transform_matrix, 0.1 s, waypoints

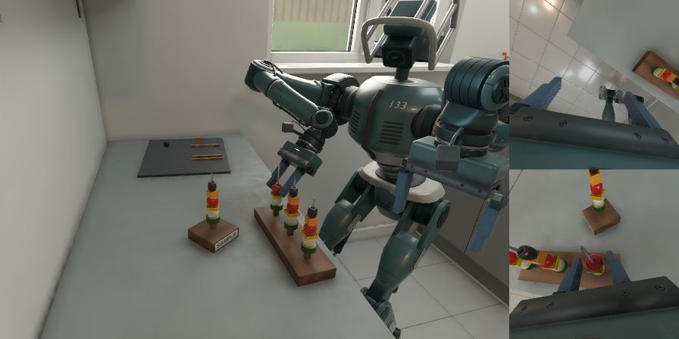R 491 -10 112, 71 -2 -71, -4 -100 -1, 43. L 512 381 232, 0 0 -100, 0 -100 0, 110. Base. Camera 989 547 508, -55 -72 -42, -80 59 3
right matrix: 0.706 -0.037 0.708 0.491 -0.030 -0.999 -0.022 -0.010 0.708 -0.005 -0.706 0.112; gripper: 0.043
left matrix: 1.000 0.001 0.001 0.512 0.001 -1.000 0.000 0.381 0.001 0.000 -1.000 0.232; gripper: 0.110
base: 0.000 0.000 0.000

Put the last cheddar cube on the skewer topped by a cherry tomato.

right matrix: 0.704 -0.036 0.709 0.477 -0.030 -0.999 -0.021 -0.010 0.710 -0.006 -0.705 0.125
left matrix: 1.000 0.001 0.001 0.512 0.001 -1.000 0.000 0.380 0.001 0.000 -1.000 0.232
